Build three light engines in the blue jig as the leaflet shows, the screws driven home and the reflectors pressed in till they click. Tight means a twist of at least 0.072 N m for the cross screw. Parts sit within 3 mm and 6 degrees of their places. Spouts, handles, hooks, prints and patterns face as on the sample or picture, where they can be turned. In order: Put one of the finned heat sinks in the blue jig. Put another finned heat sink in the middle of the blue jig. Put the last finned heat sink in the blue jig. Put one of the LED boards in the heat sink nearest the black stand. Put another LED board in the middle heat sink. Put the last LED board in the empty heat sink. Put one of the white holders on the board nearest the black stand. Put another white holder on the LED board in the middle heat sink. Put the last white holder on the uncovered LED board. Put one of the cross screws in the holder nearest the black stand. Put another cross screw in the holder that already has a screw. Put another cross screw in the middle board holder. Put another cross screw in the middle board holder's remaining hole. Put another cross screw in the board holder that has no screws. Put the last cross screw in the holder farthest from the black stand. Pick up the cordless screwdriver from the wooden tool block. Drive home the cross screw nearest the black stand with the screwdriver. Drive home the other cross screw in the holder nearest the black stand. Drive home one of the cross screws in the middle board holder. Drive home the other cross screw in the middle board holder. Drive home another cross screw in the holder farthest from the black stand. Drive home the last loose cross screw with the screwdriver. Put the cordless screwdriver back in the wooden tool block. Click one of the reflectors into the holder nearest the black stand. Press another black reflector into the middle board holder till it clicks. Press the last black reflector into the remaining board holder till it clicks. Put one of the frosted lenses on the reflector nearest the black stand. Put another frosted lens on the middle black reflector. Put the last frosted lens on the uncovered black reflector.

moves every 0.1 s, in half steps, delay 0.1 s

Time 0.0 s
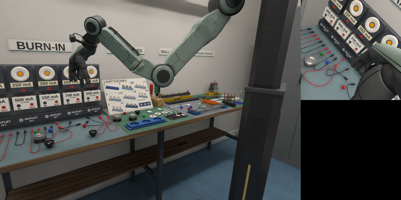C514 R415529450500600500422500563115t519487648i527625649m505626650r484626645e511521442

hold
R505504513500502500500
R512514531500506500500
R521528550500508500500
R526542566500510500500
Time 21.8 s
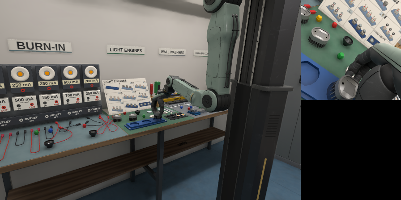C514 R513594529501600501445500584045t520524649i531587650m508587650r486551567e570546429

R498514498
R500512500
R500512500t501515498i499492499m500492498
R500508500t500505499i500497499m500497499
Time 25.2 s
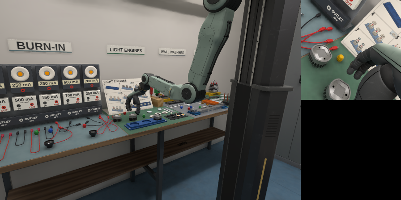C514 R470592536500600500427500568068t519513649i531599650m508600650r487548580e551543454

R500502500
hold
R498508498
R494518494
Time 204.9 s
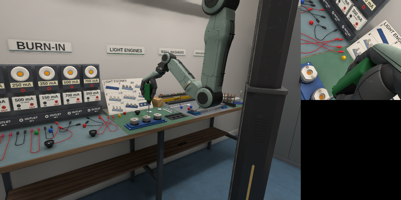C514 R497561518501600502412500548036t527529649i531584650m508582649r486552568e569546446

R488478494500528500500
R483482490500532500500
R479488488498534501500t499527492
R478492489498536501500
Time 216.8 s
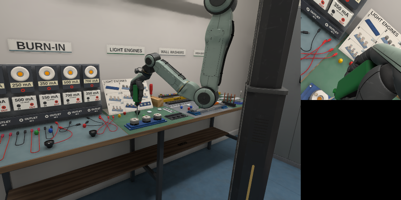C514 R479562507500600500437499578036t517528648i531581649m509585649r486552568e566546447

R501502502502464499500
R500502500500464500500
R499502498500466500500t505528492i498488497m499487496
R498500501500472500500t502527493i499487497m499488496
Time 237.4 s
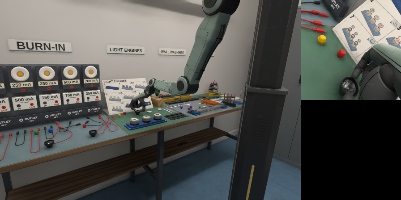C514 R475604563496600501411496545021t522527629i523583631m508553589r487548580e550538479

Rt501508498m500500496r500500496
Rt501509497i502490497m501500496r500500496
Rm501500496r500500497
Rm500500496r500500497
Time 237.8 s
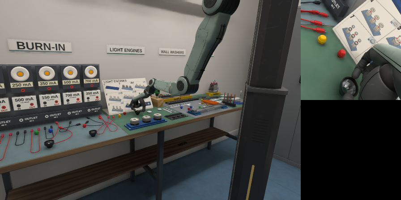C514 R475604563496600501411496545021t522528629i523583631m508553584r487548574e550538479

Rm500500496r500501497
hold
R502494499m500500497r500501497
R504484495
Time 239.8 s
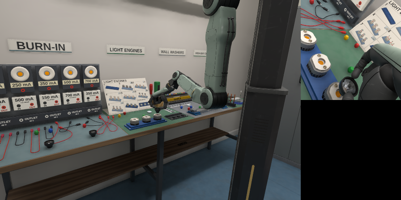C514 R513588530496600501411496545021t522528629i523583631m508554576r487552568e572546440

R507520493501500504500t501514495i502485493
R505522494t501515495i502484493
R502518499501500502500
R500518500
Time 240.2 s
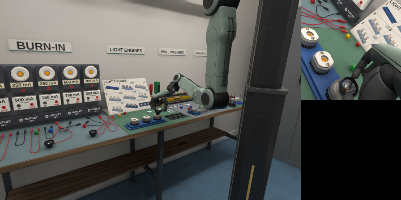C514 R513591529494600502411494545021t522528629i523583631m508554576r487552568e572546438

R500524500
R500532500i503483493
R500530497
R503518493
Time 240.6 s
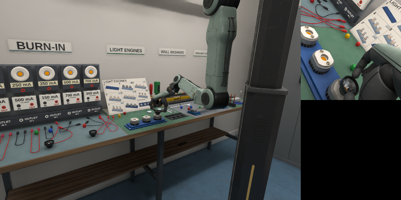C514 R513593530493600503411493545021t521529627i523584630m508554576r487552568e572546438

R503508493
R502498496
R502492496
R502490496t502512496i502485495
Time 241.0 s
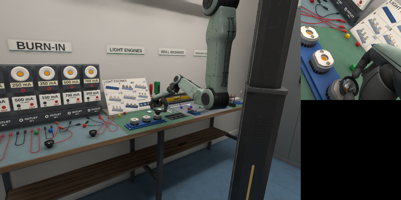C514 R513593530493600503411493545020t521529629i523583630m508554576r487552568e572546437

Rt502509497i502488496m500500501
Rt502506498i502491497m500500502r500499502
Rt502502498i501494498m500499504r500498503
R502500496m500499505r500498504
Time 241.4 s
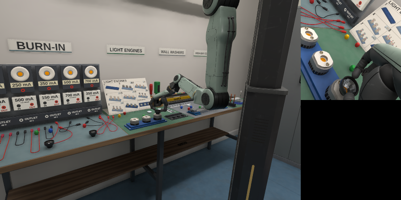C514 R513592529493600503411493545020t521529629i523584631m508554577r487551569e572546437

R502504496499492498500m500499505r500499504
R502506496499488498500t501502499i501496499m500500502
R502504496497490500500t500501500i500498500m500500499r500500499
Rt500499500i500500501m500500497r500501497
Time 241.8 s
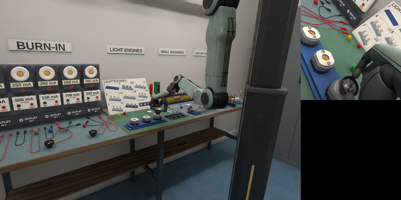C514 R513593530493600503409492540020t521529629i523584630m508553582r487550573e572546438

Ri500501500
Rt500497500r500500499
Ri500501500
Rt501496500i500502500
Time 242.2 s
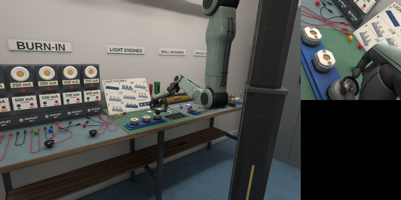C514 R513593529493600503408492539020t520529629i522585630m508552579r487550570e572546438

Rt501497500
Rm500500502r500499502
Rm500500506r500499505
Rt501500500m500500507r500499507
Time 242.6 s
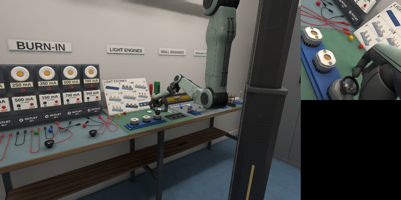C514 R513593529493600502408493539025t521526629i522587630m508552581r487549572e572546439

Rm500500506r500499506
Rm500500504
Rr500500502
hold
Rm500500501
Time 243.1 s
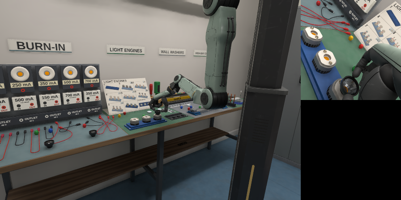C514 R513593529493600502408493539024t522526629i522587630m508552589r487548579e572546439

R500502500
hold
hold
hold
R497488495
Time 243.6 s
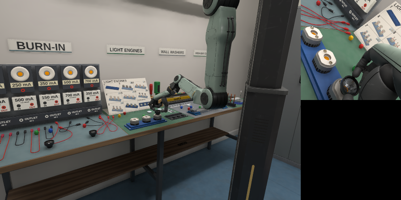C514 R513593529493600502408493539024t522526629i522587630m508552590r487548579e572546439

R490476490t500498500i500502500
R472472478499500498500
R455474463498502497500
R440480449
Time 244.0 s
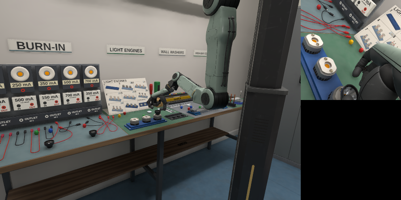C514 R509588525494600501408494540027t522524629i522588630m508552590r487548579e572546438

R430488442500500497500
R427494441500500497500
R427498441499500498500
R429502440497500500500
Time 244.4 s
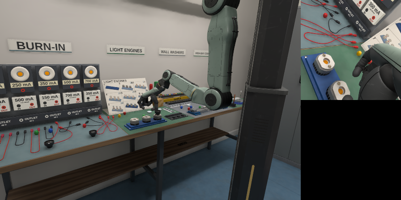C514 R494586513497600501409497540027t522524629i522589630m508552590r487548579e575546437

R429506440497500500500
R431512444499500498500
R434516448499500498500
R450514460
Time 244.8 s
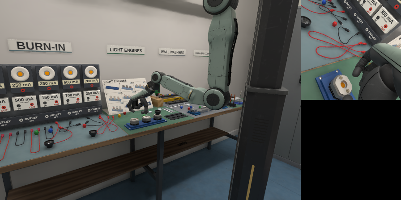C514 R479588500500600501409499541027t522524629i522589630m508552590r487548579e576546440

R466512473
R484508487498500501500
hold
hold
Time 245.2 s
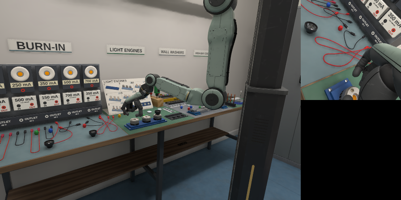C514 R472590495500600500409500541027t522524629i522589630m508552590r487548579e574546442

hold
R500498500
hold
Re498510501
Re497520502
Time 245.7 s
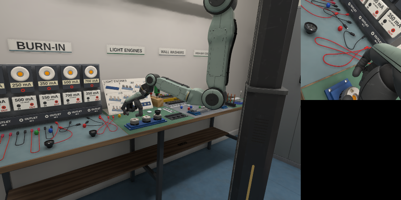C514 R472590495500600500409500541027t522524629i522589630m508552590r487548579e574546442

R500498500e495526503
Re493528505
Re492532506
Re490538507
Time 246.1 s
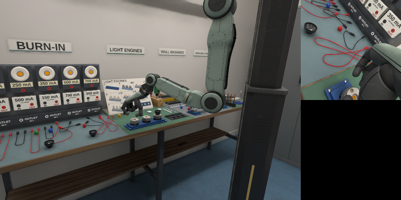C514 R472590495499600500409500541027t522524629i522589630m508552590r487548579e573551442

Re489540508
Re489540508
Re487540509
Re485540510
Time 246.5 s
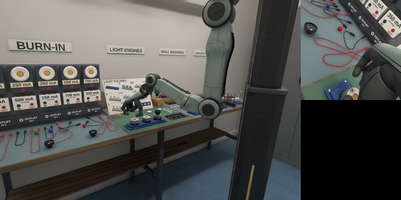C514 R472590495499600500409500541027t522524629i522589630m508552590r487548579e571560444

R500500500e485540510
Re485536510
Re487530509
Re489524508
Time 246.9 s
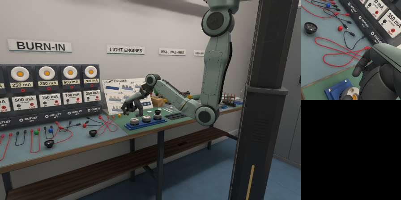C514 R472590495499600500409500541027t522524629i522589630m508552590r487548579e568569445

R500502500
Re495510503
hold
hold
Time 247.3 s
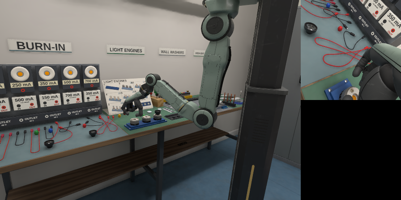C514 R472590495499600500409500541027t522524629i522589630m508552590r487548579e567572446

hold
hold
R479496488
R457494474
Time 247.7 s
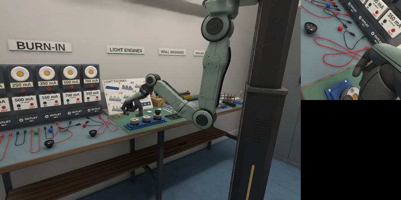C514 R472590495500600500409500541027t522524629i522589630m508552590r487548579e567573447

R436494462
R422496452500502500500
R414496448501502502500
R413498446
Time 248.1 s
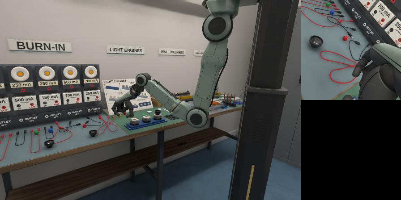C514 R457588486500600500409500542027t522524629i522589630m508552590r487548579e559572449

R416500447
R414500448500502503500
R414500448
R413502446
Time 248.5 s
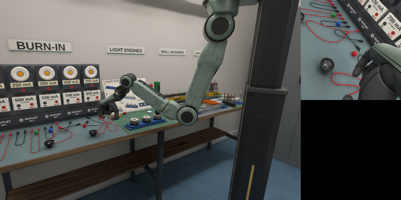C514 R438588474499600500410499543027t522524629i522589630m508552590r487548579e545570450

R414504448
R414506448501502502500
R416506447
R416506447
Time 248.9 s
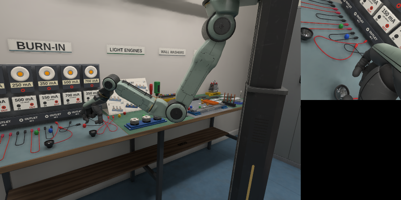C514 R419590462500600501410499544027t522524629i522589630m508552590r487548579e531565448

R415508449501500504500
R413512449
R414514448
R417516451500502503500
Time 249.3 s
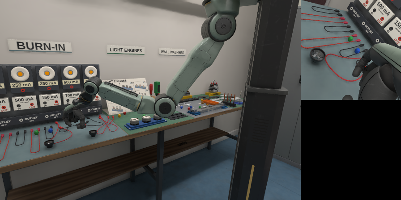C514 R400592451499600501410498544027t522524629i522589630m508552590r487548579e516557444

R422518455
R428520457
R441520465
R458520476
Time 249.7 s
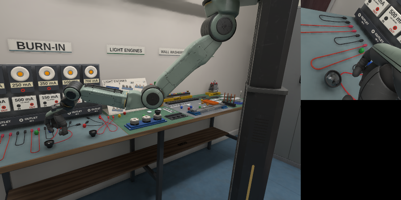C514 R384596440499600501410498544027t522524629i522589630m508552590r487548579e501545439

R476512487
hold
hold
hold
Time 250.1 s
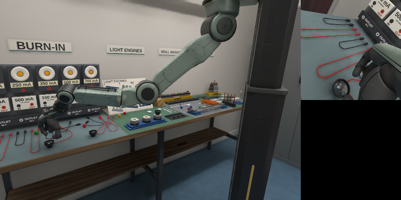C514 R379598438498600501410498544027t522524629i522589630m508552590r487548579e495540436

R501502502
R500502503
R500502503
R500502503
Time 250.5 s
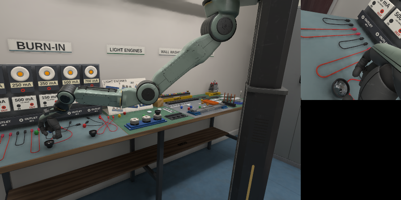C514 R379598438498600501410497544027t522524629i522589630m508552590r487548579e496540437

hold
hold
R497510495501502502500
R493520490
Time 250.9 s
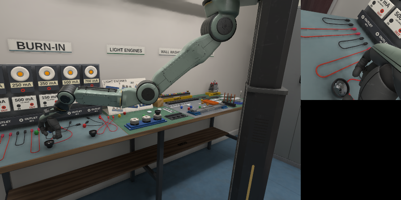C514 R379599438497600501411497545027t522524629i522589630m508552590r487548579e496540437

R495520489
R495516493
R498514497
R500510500
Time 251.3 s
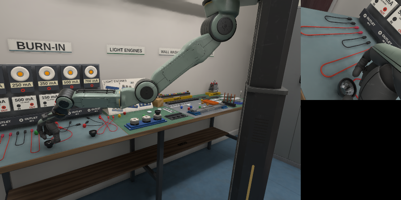C514 R378603436497600502411497545027t522524629i522589630m508552590r487548579e494538436

R502506499
hold
hold
Rt500502500i500498500
Rt500505500i500495500
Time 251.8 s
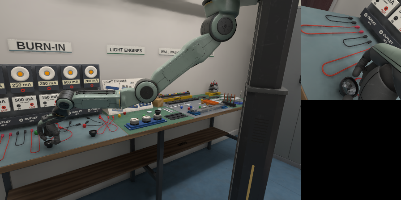C514 R378604436497600502411496545027t522524629i522589630m508552590r487548579e494538435

Rt500505500i500495500
Rt500504500i500495500
Ri501496500
Rt500500499i500497499m500500499
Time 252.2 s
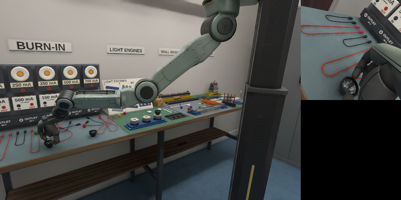C514 R378604436497600502411496545021t522528629i522584631m508552590r487548579e494538435

Rt501504498i501494497m500500496r500500497
Rt501508497i501492496r500500496
Rm500500496
Rt501510497i502490497m500500496r500500497
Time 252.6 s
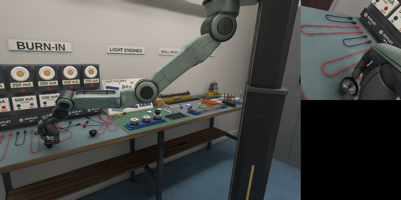C514 R378604436497600502411496545021t522528629i523583630m508552586r487548576e494538435

Rm500500496r500500497
Rm500500496r500500497
Rm500500496r500501497
hold
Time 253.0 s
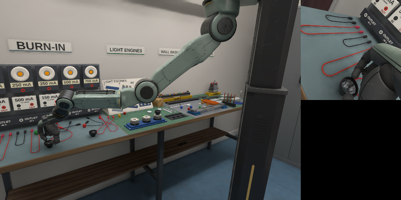C514 R378604436497600502411496545021t523528629i523583631m508552580r487549572e494538435

Rm500501497r500501497
hold
R500500500m500501498r500501497
hold
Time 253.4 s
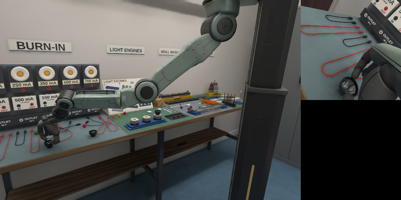C514 R378604436497600502411496545021t523528629i523583631m508553577r487550569e494538435

hold
R500492500r500501499
R504482502
R514468510
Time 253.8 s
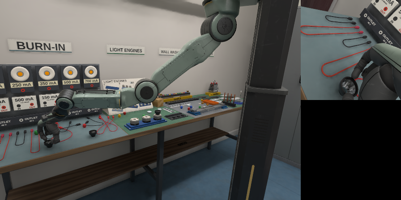C514 R378603436497600502411496545022t523528629i523583631m508554576r487551567e494538435

R527458518
R541456527
R553462536
R560466543
